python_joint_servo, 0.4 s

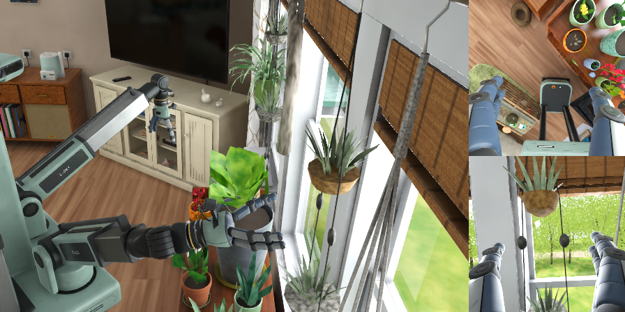R joints 86 121 119 79 -39 29, 245 -799 725, 67 -68 29, -71 -70 0, 126, tips 0 -75 146, 12 74 147, -12 74 147. L joints 0 115 277 0 -115 90, 682 170 425, 0 0 -100, 0 -100 0, 126, tips 0 75 145, 12 -74 147, -12 -74 147. Torso joints 658. Camera -333 -1221 1258, 64 60 -48, 70 -72 3
right.servo_j([1.502, 2.113, 0.119, 1.374, -0.683, 0.499])
right.gripper.move(0.126)
right.move_thumb(0.000, -0.075, 0.146)
right.move_index(0.012, 0.074, 0.147)
right.move_middle(-0.012, 0.074, 0.147)
left.servo_j([0.000, 2.006, 0.277, -0.001, -2.005, 1.570])
left.gripper.move(0.126)
left.move_thumb(0.000, 0.075, 0.145)
left.move_index(0.012, -0.074, 0.147)
left.move_middle(-0.012, -0.074, 0.147)
torso.move(0.658)

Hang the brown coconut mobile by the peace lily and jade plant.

right.servo_j([1.502, 2.102, 0.117, 1.388, -0.681, 0.481])
right.move_index(0.012, 0.073, 0.147)
left.servo_j([0.000, 1.996, 0.274, -0.001, -1.995, 1.571])
torso.move(0.695)
